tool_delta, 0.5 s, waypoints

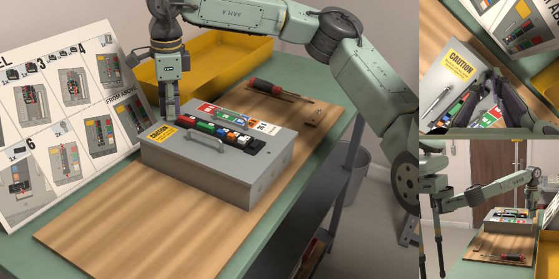R -88 443 765, 0 100 -1, -16 1 99, 13. Base. Camera 548, 0 56 83, 100 0 0

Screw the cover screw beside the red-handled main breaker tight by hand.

R500498500500500450500 B500500500
